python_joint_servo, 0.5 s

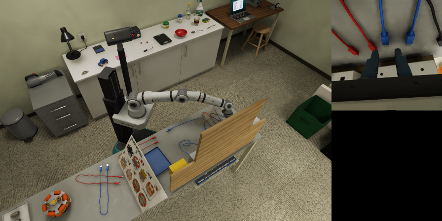R joints -13 71 36 -35 60 77, 878 71 52, 37 -43 -82, 76 65 0, 28. Torso joints 420. Base. Camera 675 -973 1481, -21 59 -78, 95 33 -1
arm.servo_j([-0.223, 1.231, 0.637, -0.615, 1.055, 1.338])
arm.gripper.move(0.028)
torso.move(0.420)
base.move(0.000, 0.000, 0.000)

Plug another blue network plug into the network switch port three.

arm.servo_j([-0.214, 1.283, 0.639, -0.632, 1.002, 1.361])
